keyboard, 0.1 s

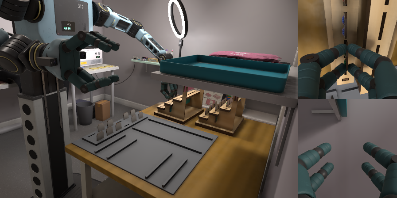R -76 66 410, 96 1 -27, 0 -100 0, 48, tips 18 -32 131, 19 32 131, -19 32 131, -19 -32 131. L 144 370 1192, 17 98 -13, 77 -21 -60, 0, tips 19 7 130, 19 -7 130, -19 -7 131, -19 7 131. Base. Camera 470, 2 31 95, 100 -5 0

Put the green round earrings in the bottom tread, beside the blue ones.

L> a1 f1 w1
